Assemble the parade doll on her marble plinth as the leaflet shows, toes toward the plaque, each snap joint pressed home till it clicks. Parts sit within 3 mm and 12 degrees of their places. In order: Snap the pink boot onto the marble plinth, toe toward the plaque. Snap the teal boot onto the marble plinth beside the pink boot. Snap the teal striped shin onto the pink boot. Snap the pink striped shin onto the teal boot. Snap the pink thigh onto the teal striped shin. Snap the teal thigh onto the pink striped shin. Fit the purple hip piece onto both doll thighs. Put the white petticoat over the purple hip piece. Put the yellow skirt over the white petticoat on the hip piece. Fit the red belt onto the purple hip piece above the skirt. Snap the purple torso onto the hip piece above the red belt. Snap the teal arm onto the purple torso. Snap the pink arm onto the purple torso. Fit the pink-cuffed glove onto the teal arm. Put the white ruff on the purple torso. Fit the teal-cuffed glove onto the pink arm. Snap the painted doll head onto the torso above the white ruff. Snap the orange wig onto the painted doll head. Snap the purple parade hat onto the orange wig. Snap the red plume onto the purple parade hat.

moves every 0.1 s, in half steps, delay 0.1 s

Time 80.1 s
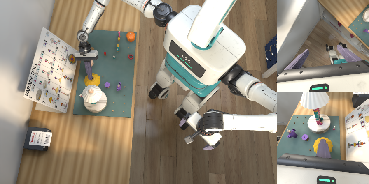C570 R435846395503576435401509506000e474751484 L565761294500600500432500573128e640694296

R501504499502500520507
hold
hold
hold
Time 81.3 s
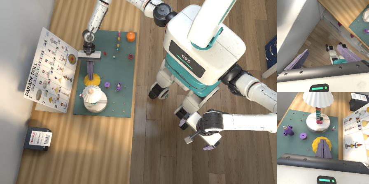C570 R435845394496577436400500506001e476750486 L565761294500600500432500573128e640694296

R500448500
R501426504
R505426528
R508440558e556498552 Le500500500
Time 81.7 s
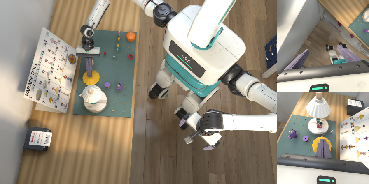C570 R436831397496577436400500506001e482748493 L565761294500600500432500573128e640694296

R512464590
R517484610
R520500618
R518504620
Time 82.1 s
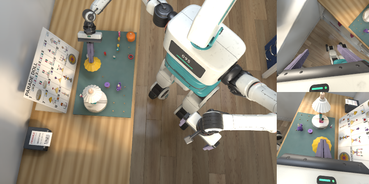C570 R439826420496577436400500506001e498748505 L565761294500600500432500573128e640694296

R517508621
R517508621e564514525
R518508620
R518508620
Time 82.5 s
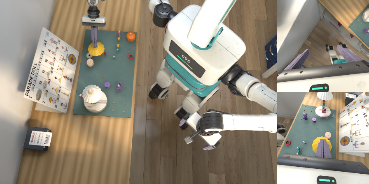C570 R443827447496576436400500506001e513750511 L565761294500600500432500573128e640694296

R517508621
R517508621
R518510620
R517516615e506516500
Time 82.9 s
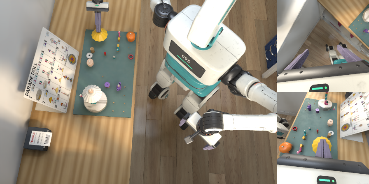C570 R447829474496576436400500506001e519751513 L565761294500600500432500573128e640694296

R514528597
R510540575
R504538543
R502532514
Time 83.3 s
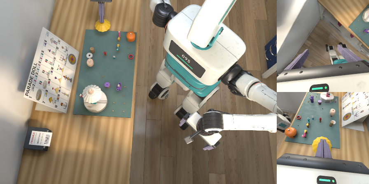C570 R449836491496576435400500505001e517756512 L565761294500600500432500573128e640694296

R500518503
hold
hold
hold
R501516499
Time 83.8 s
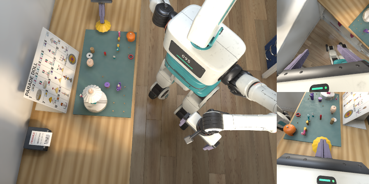C570 R449839491496577436400500506001e516757512 L565761294500600500432500573128e640694296

R501532499
R500534500
R500528500506502500500
R501518499526502498500
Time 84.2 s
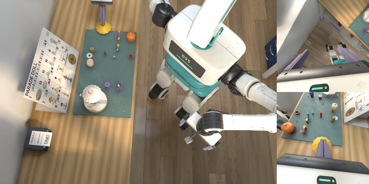C570 R449845491496577436400500506001e515759511 L565761294500600500432500573128e640694296

R501508499548500496500e517436512
R502504496558500495500e503424509
R500506497558500495500
R500506497558498495500
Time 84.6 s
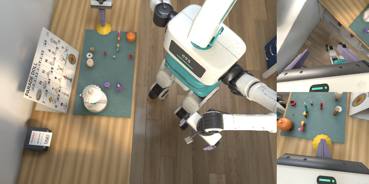C570 R449846491498595467400500507000e515744512 L565762294500600500432500573128e640695296

R499506496558500495500e450452481
R499504496557500496500
R499500499552500498500
R499494501534500498500
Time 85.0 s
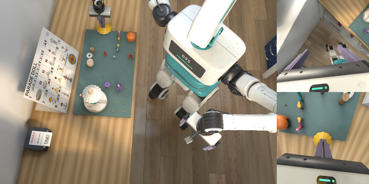C570 R449847490501599511400501506004e503737507 L565761294500600500432500573128e640694296

R499488501
R500482503
R500480503499500501540
R500490503491500503540
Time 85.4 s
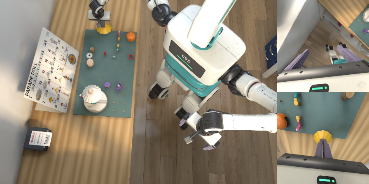C570 R449844491501598521400500506004e503736507 L565761294500600500432500573128e640694296

R500500506482500501540
R502508511467500500540e536508515
R502510514458500501540e545516519
R500508514465500503540
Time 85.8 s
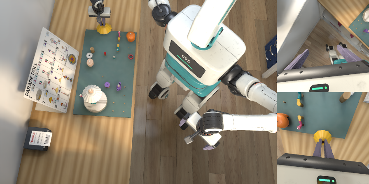C570 R450845492501600503400501506033e511737510 L565761294500600500432500573128e640694296

R498504510477500502540
R499502501489500502540
R500500500496500501540
R501500501500500500540
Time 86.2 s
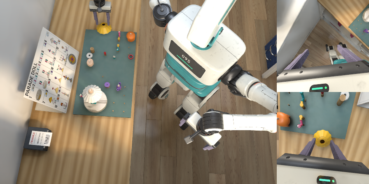C570 R449845494499599487400500506086e514739511 L565761294500600500432500573128e640694296

R501500501501500499527
hold
hold
hold
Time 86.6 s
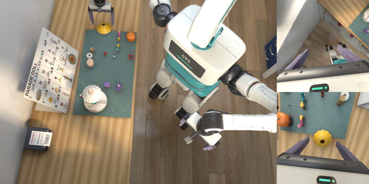C570 R450845494500599487400500506121e513739511 L565761294500600500432500573128e640694296

R501512501
R503528500499500501500
R501544499
R500554500
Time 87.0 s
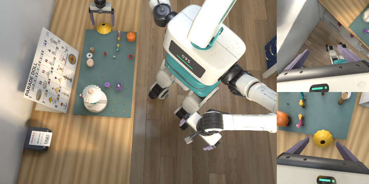C570 R450851494499599487400500506121e511740511 L565761294500600500432500573128e640694296

R499546501
R499530501501500501495
R500514500
hold
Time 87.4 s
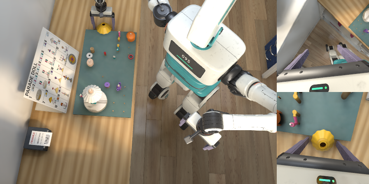C570 R450858494498599487400499506121e507743509 L565761294500600500432500573128e640694296

hold
hold
R501500501500500500495
hold
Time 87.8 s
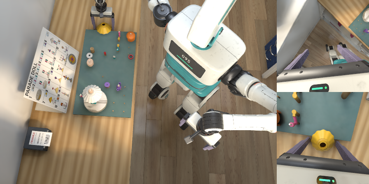C570 R450858494498599487400499506111e507742509 L565761294500600500432500573128e640694296

R500500500500500500495
hold
R500500500500500500495
hold
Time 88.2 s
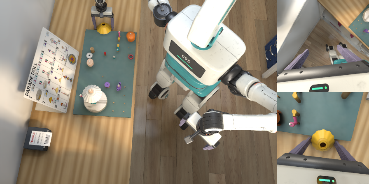C570 R450858494498599487400499506102e508742509 L565761294500600500432500573128e640694296

R501500499500500500495
hold
R500500500
R500498500
R500488500499500499505e508502503
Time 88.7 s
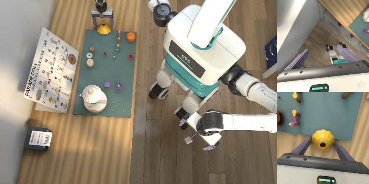C570 R450858494498599487400499506101e508742510 L565761294500600500432500573128e640694296

R500476497e513498505
R498466480500498500500e511488503
R497460462503496500500e510482502
R497454435501492499500e503488500
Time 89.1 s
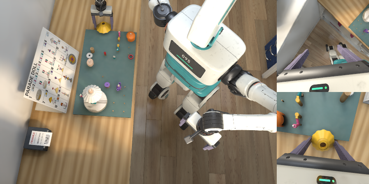C570 R450852491499599487400499505101e510740510 L565761294500600500432500573128e640694296

R496452411501490499500
R494452396500486500500
R492452392500484500500
R494452391503480500500
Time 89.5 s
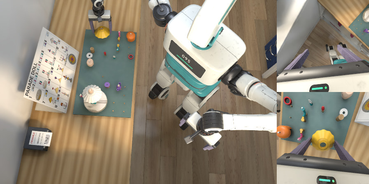C570 R449842471500599488400499496101e506738509 L565761294500600500432500573128e640694296

R494454391503478500500
R494454394503476500500e447522475
R492452392503472500500e442528470
R494452391503468500500
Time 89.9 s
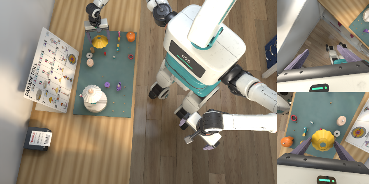C570 R447831447501600491402500478101e495742503 L565761294500600500432500573128e640693296

R495454392504468502500
R492452392503468503500
R492452392503468503500
R492452392503468500500
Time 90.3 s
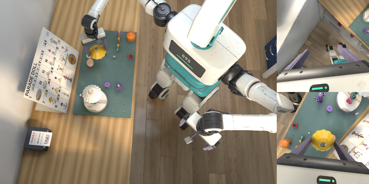C570 R446820423502600495411499455101e479746490 L565761294500600500432500573128e640694296

R492452392504470502500
R494452391503474503500
R494452391501476504500
R492452392501478501500
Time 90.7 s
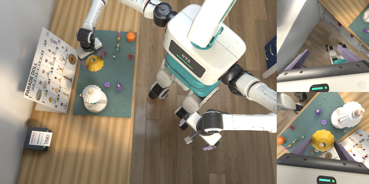C570 R445809399501600498423500436101e465747469 L565761294500600500432500573128e640693296

R492454392501480501500
R491456391500484503500
R492464395500486503500
R495482409500488503500
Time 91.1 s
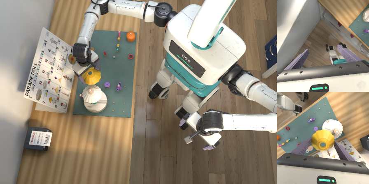C570 R443799374501600500433500426101e458745444 L565761294500600500432500573128e640693296

R495502430500492503500
R497518462
R498524489
R500518500
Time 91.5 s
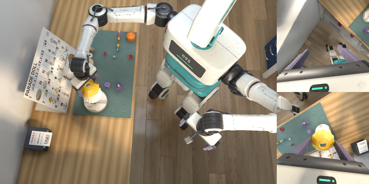C570 R443800362499600500437500423101e458745434 L565761294500600500432500573128e640694296

hold
hold
R500500500
hold
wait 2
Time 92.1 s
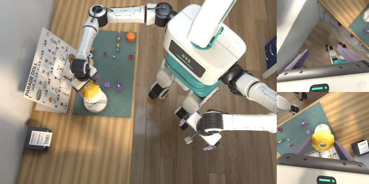C570 R443802362499600500437499423101e458746435 L565761294500600500432500573128e640694296

R500514500500498500500
R500530500
R500548500500498500500
R499558499
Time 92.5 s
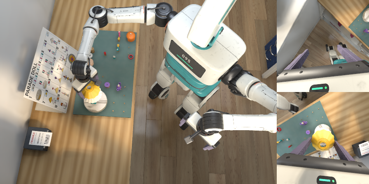C570 R443808362499600500438500422101e458748435 L565761294500600500432500573128e640694296

R500552500
R500538500
R500528500
R500524500
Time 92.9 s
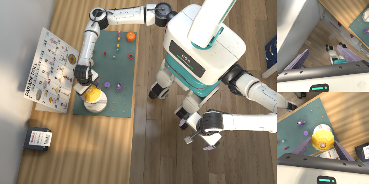C570 R443818362499600500438500422101e458752435 L565761294500600500432500573128e640694296

R500514500
hold
hold
R500500500500500500515
hold
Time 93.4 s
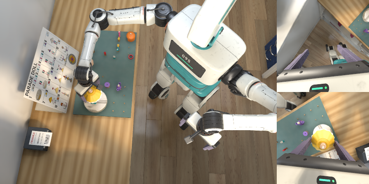C570 R443819362499600500438499422101e459753436 L565761294500600500432500573128e640694296

hold
hold
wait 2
R500494500
R500482500
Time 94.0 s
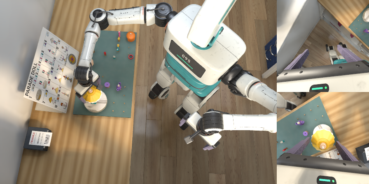C570 R443819362499600500438499422116e459753436 L565761294500600500432500573128e640694296

R500458500
R500432500
R502420511499498499460
R507422531497494497460
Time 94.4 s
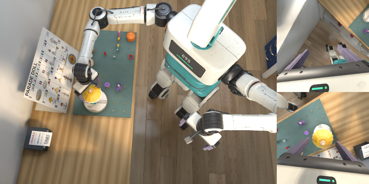C570 R443808362499600499438499422116e458748436 L565761294500600500432500573128e640694296

R512450560497490494460
R518492587496488493460
R522526603495486491460
R525544606496484490473
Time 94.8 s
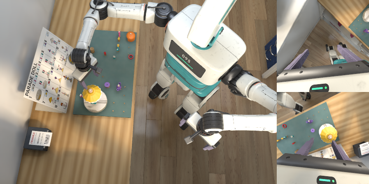C570 R446801377503600496444499417076e460747455 L565761294500600500432500573128e640694296

R530554603495480488500
R538556599495476486500
R545556595495476483500
R555558591494474481500
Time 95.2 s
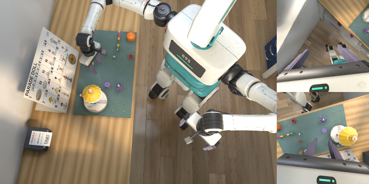C570 R453812400513599493459499409049e470749478 L565761294500600500432500573128e640694296

R565558584495474483500
R574556579496474484500
R581554572496476484500
R588554565498480486500e541486541
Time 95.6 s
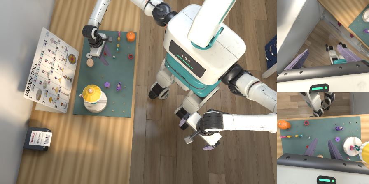C570 R468825419527596493477499403049e481745492 L565761294500600500432500573128e640694296

R593554561499482487500e538488538
R590554558499484490500e536486530
R582554552500488492500e527486524
R572554545502492493500
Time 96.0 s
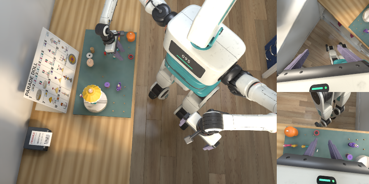C570 R488838432536593496490500400049e489742499 L565761294500600500432500573128e640694296

R548544531499494496500
R523534516500496497500
R507522504
hold
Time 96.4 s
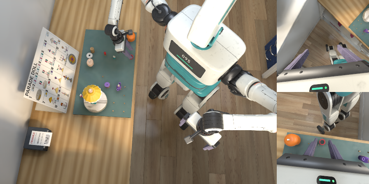C570 R497847438539592498494500400049e489742499 L565761294500600500432500573128e640694296

R500502500
hold
hold
hold
R500514500
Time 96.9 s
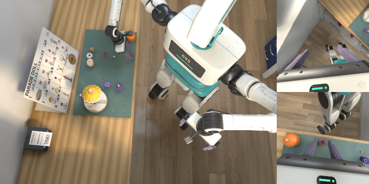C570 R497847438539592498494500400049e489742499 L565761294500600500432500573128e640694296

R503530500
R503536500
R500532500500500500460
R500518500500500500460
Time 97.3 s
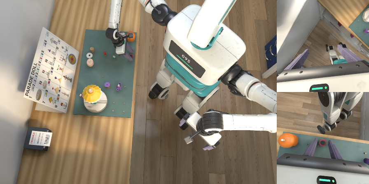C570 R498854438539592498494500400049e485745496 L565761294500600500432500573128e640694296

R500506500499500501460
R500500500499500501460
R500498500500500500490
R500500500500500500490
